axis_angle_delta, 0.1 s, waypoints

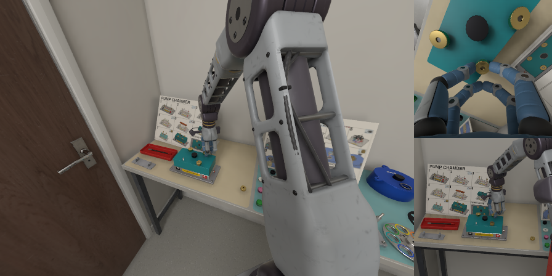R 824 -21 99, 0 0 -100, 100 -6 0, 19, tips 18 -18 146, 18 17 146, -18 5 142, -18 -6 142. Base. Head -18 33. Camera 297 162 541, 80 -26 -54, -31 -95 0

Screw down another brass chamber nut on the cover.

position: -1.2 0.6 0.0; rotation: 0.01 0.00 -1.00 41.3; gripper: 0.5; thumb: 0.0 1.7 -0.7; index: 0.0 -2.5 -1.1; middle: 0.0 -1.1 -0.5; ring: 0.0 1.2 -0.6
base: 0.0 0.0 0.0
head: 0.1 0.0
